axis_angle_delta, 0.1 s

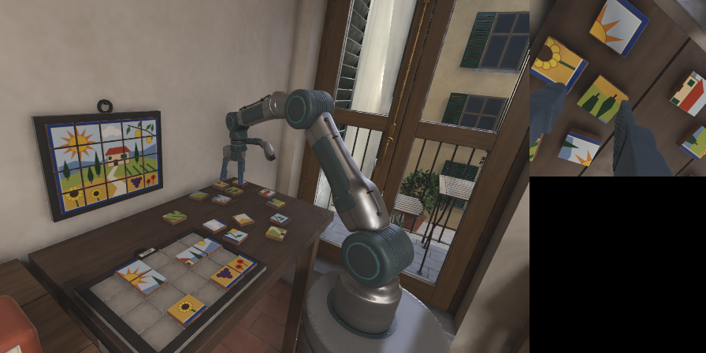R 612 -259 915, -8 -2 -100, -96 -27 9, 61. Base. Camera 27 610 1332, 44 -83 -35, -86 -50 10

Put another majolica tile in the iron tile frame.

position: 1.2 -4.9 -0.3; rotation: -0.06 -0.01 -1.00 6.5
base: 0.0 0.0 0.0
